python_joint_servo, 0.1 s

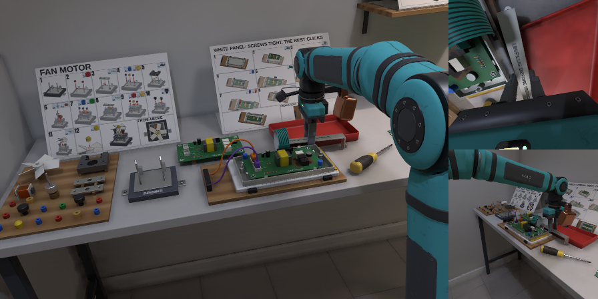R joints -9 10 94 0 76 92, 744 106 46, 0 0 -100, 99 12 0, 25. Camera -210 266 566, 86 9 -50, 5 -100 -8
arm.servo_j([-0.155, 0.168, 1.641, -0.004, 1.327, 1.607])
arm.gripper.move(0.025)

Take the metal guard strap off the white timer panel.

arm.gripper.move(0.040)
